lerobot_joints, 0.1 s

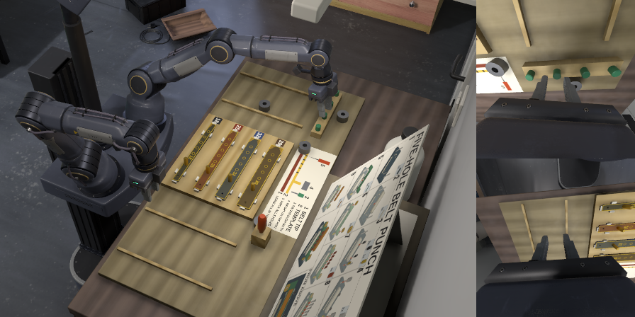R joints -16 2 -11 82 -20 97 3, 385 -298 196, 0 0 -100, 0 100 0, 30. L joints -2 52 -18 29 -1 85 -20, 681 311 83, 21 -4 -98, 17 99 -1, 32. Torso joints 583. Base. Camera 1013 -1100 1524, -27 58 -77, 91 42 1
{"right_j1.pos": -16.3, "right_j2.pos": 2.4, "right_j3.pos": -11.4, "right_j4.pos": 82.1, "right_j5.pos": -19.6, "right_j6.pos": 97.0, "right_j7.pos": 2.9, "right_grip.pos": 27, "left_j1.pos": -1.7, "left_j2.pos": 51.8, "left_j3.pos": -18.5, "left_j4.pos": 29.0, "left_j5.pos": -0.6, "left_j6.pos": 85.4, "left_j7.pos": -20.1, "left_grip.pos": 29, "t1.pos": 583.4, "forward.pos": 0.0, "left.pos": 0.0, "turn_left.pos": 0.0}

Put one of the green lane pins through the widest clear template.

{"right_j1.pos": -16.3, "right_j2.pos": 2.4, "right_j3.pos": -11.4, "right_j4.pos": 82.1, "right_j5.pos": -19.6, "right_j6.pos": 97.0, "right_j7.pos": 2.8, "right_grip.pos": 27, "left_j1.pos": -1.9, "left_j2.pos": 50.7, "left_j3.pos": -18.6, "left_j4.pos": 33.4, "left_j5.pos": -0.9, "left_j6.pos": 81.8, "left_j7.pos": -20.3, "left_grip.pos": 29, "t1.pos": 583.4, "forward.pos": -0.2, "left.pos": 0.2, "turn_left.pos": 0.0}
